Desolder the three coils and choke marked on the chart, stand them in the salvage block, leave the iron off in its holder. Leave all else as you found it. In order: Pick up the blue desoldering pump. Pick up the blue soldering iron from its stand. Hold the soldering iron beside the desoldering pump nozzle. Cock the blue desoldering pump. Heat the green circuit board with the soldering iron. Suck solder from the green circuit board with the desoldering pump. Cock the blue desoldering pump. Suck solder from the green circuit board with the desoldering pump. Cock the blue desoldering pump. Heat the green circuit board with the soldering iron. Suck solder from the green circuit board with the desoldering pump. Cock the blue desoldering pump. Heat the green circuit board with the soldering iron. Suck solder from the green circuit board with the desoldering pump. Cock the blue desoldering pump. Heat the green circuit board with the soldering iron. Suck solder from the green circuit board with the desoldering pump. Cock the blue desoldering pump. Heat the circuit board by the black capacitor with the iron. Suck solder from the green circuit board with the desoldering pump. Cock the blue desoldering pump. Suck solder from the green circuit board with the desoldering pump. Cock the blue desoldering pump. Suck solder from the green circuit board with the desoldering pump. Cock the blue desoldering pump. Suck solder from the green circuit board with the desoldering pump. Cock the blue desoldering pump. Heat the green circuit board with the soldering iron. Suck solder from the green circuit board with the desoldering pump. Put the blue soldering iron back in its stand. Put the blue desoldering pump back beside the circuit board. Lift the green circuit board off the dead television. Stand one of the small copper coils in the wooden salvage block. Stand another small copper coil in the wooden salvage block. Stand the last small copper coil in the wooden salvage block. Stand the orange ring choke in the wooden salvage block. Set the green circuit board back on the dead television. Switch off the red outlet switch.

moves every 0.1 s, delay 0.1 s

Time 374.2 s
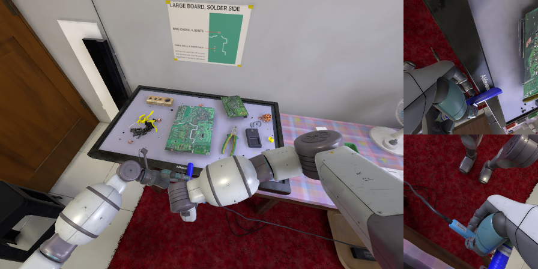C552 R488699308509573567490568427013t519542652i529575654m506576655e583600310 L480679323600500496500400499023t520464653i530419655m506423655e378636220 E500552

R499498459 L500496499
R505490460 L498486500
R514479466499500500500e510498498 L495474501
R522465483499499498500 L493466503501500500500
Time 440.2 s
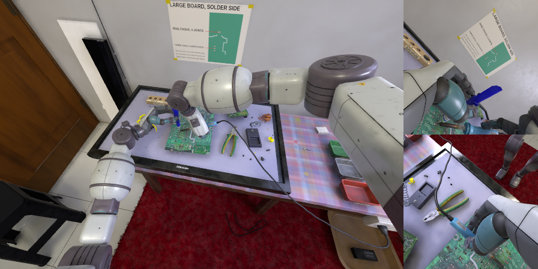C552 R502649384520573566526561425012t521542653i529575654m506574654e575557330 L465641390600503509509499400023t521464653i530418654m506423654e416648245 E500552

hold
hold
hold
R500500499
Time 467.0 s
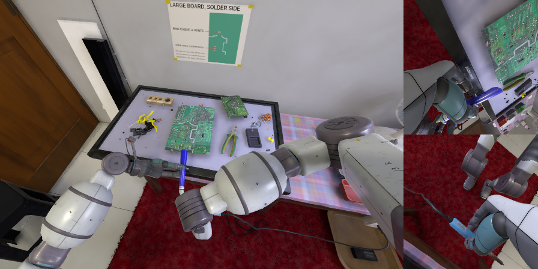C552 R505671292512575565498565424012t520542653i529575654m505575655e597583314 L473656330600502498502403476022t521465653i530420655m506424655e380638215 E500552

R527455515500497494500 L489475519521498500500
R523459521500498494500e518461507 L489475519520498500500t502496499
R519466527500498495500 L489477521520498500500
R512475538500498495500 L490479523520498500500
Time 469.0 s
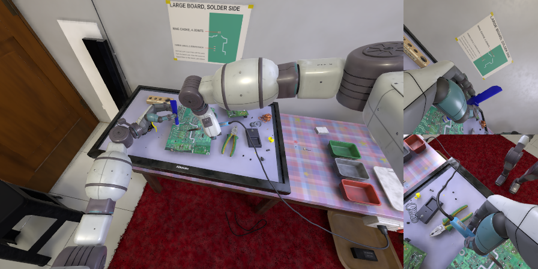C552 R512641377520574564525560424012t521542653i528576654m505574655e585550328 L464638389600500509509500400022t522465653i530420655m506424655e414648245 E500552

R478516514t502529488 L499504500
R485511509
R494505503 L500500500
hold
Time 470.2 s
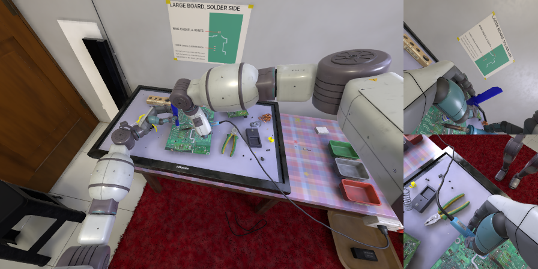C552 R505646382520573565525561425012t521542653i528576654m505574655e578554329 L464640389600500509509500400022t521465653i530420655m506424655e415648245 E500552

R492504508499496498500 L500501501
R492505506 L500501501499500500500
R496505503 L501501501
R499504500 L501500501499500500500
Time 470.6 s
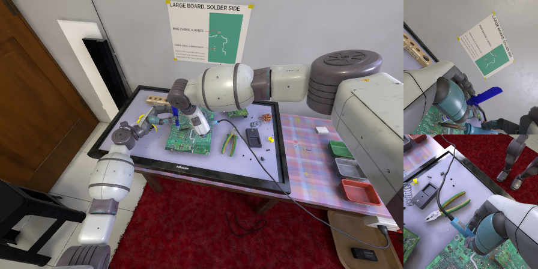C552 R502648384519573565528559425012t521542653i528576654m505574655e575555330 L464640389600500509509499400022t521465653i530420655m506424655e415648245 E500552

R500503500 L502500501499500500500
R500502499t501529488i501480492 L501501501
R499501499500499500500 L501501501499500501500
hold
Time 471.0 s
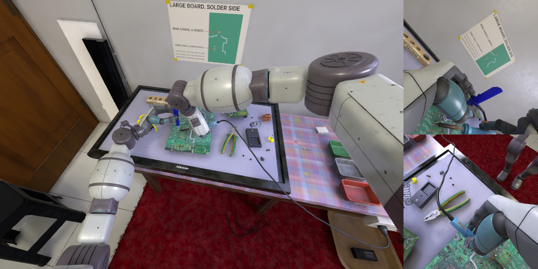C552 R502649384519573565528560425012t521542653i529576654m505574655e574555330 L464640390600500509509498400022t521465653i530420655m506424655e414648246 E500552

hold
hold
hold
hold
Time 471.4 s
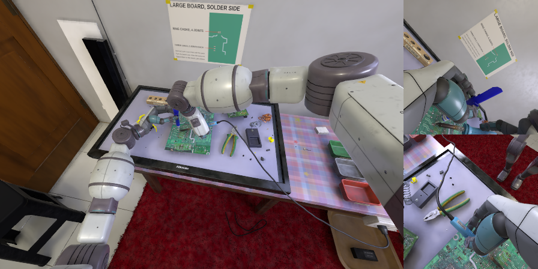C552 R502649384519573565529560425012t521542653i530576654m505574655e574555330 L464640390600501509509498400022t521465653i530420655m506424655e414648246 E500552

hold
Lt501496499
hold
L500501500
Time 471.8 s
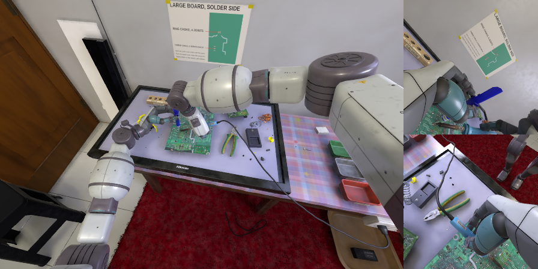C552 R502649384519573565528560425012t521542653i530576654m505574655e574555330 L464640390600501509509498400022t521464653i530420655m506424654e414648246 E500552

hold
hold
hold
hold
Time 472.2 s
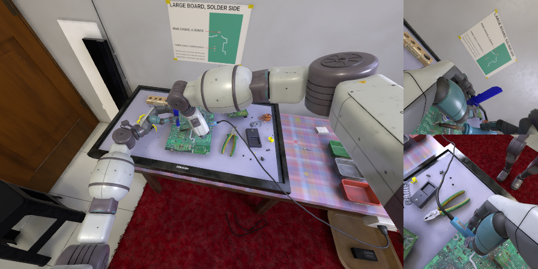C552 R502649384519573565528560425012t521542653i530576654m505574655e574555330 L464641390600501509509498400022t521464653i530420655m506424654e414648246 E500552

hold
hold
Rt500529488
hold
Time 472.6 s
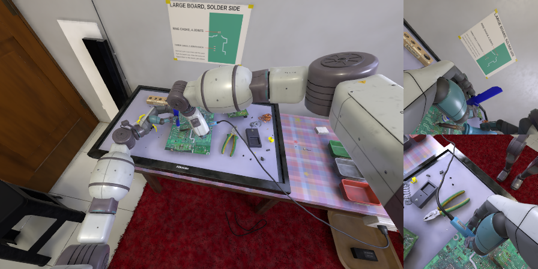C552 R502649384519573565528560425012t521542653i530576654m505574655e574555330 L464641390600501509509498400022t521464653i530420655m506424654e414648246 E500552

L499500500
hold
hold
hold
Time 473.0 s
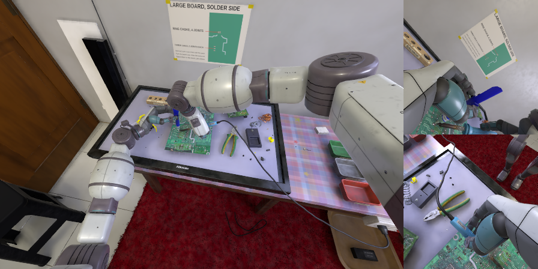C552 R502649384519573565528560425012t521542653i530576654m505574655e574555330 L464641390600501509509498400022t521464653i530420655m506424654e414648246 E500552

hold
hold
L500501500
hold
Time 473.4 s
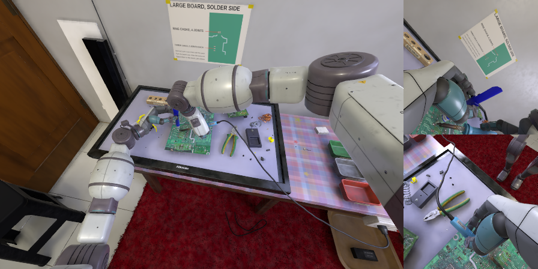C552 R502649384519573565528560425012t521542653i530576654m505574655e574555330 L464641390600501509509498400022t521464653i530420655m506424654e414648246 E500552

hold
hold
Rt499528488
hold
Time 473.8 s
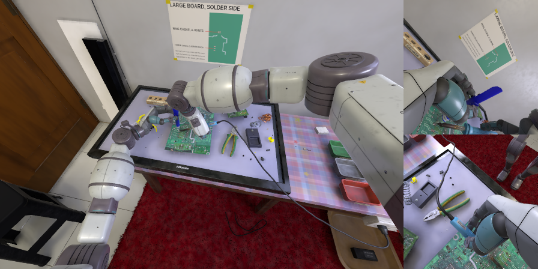C552 R502649384519573565528560425012t521542653i530576654m505574655e574555330 L464641390600501509509498400022t521464653i530420655m506424654e414648246 E500552

hold
hold
hold
hold
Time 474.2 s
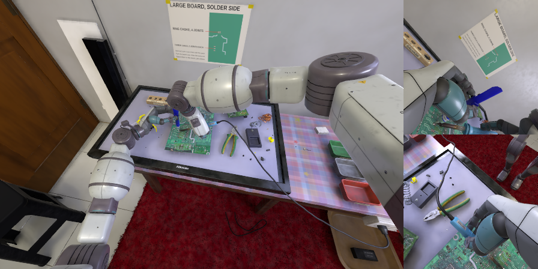C552 R502649384519573565528560425012t521542652i530576654m505574655e574555330 L464641390600501509509498400022t521464653i530420655m506424654e414648246 E500552

hold
hold
hold
hold
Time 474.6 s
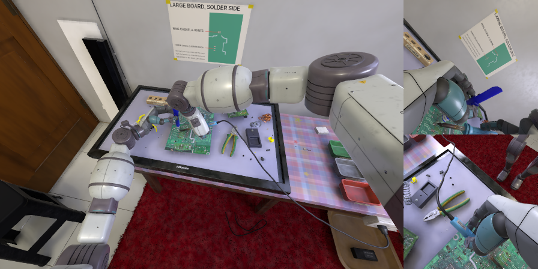C552 R502649384519573565528560425012t521542652i530576654m505574655e574555330 L464641390600501509509498400022t521464653i530420655m506424654e414648246 E500552

L500501500
hold
hold
R500500499
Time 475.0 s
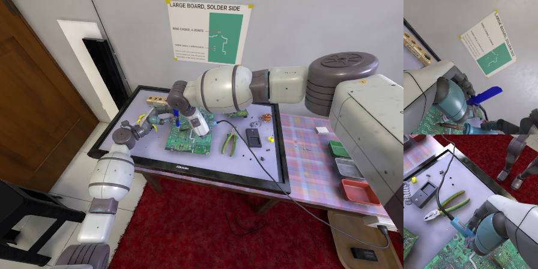C552 R502649384519573565528560425012t521542652i530576654m505574655e574555330 L464641390600501509509497400022t521464653i530420655m506424654e414648246 E500552

hold
hold
hold
hold
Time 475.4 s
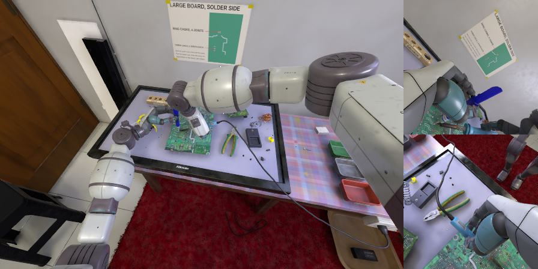C552 R502649384519573565528560425012t521542652i530576654m505574655e575555330 L464641390600501509509498400022t521464653i530420655m506424654e414648246 E500552

hold
hold
hold
hold
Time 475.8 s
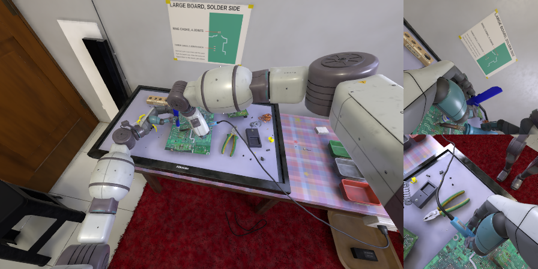C552 R502649384519573565528560425012t521542652i530576654m505574655e575555330 L464641390600501509509498400022t521464653i530420655m506424654e414648246 E500552

hold
hold
L499501500
hold
